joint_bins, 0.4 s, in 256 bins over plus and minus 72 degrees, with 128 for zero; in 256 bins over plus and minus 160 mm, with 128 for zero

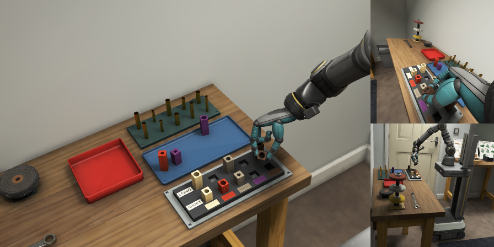R joints 13 21 -2 118 61 55 -80, 428 55 926, -31 42 -85, 83 55 -3, 6, tips 13 26 104, 13 52 105, 5 37 53. Torso joints 540. Base. Camera -137 513 1673, 67 -33 -67, -50 -86 -8

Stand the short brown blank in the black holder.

143 143 127 127 150 147 137 0 128 128 128 128 128 128 128 128 128 128 128 128 128
